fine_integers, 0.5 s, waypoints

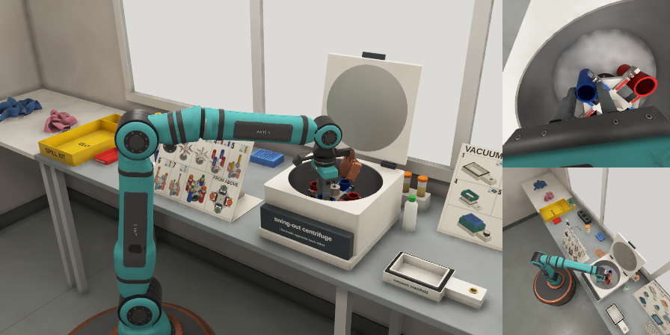R 567 -349 963, 0 1 -100, 48 88 1, 37. Base. Camera -558 -1258 1773, 60 67 -44, 73 -68 -3
56704,-34862,96300,7799,30424,114,3691,0,0,0

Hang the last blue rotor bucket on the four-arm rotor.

56702,-34829,95818,7799,30421,113,2687,0,-10,-1
